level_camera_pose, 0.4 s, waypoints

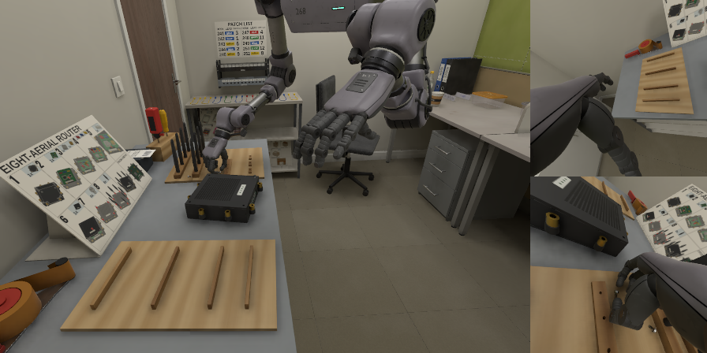R -200 496 972, 0 100 0, -56 0 -83, 10, tips 15 29 108, 22 64 109, 5 44 74, -11 40 66, -27 38 59. L 125 196 447, 0 100 0, 82 0 57, 96, tips 15 37 107, 29 -132 104, 5 -133 105, -19 -133 101, -45 -125 82. Base. Camera 1366, -2 47 88, 100 3 0
R450624493500600500444500417010t500500500i500500500m500500500r500500500l500500500 L531549362500600500582500557096t500500500i500500500m500500500r500500500l500500500 B500500500

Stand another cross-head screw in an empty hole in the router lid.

R450625493500600500444500417010t500502500i500499500 Li500500499
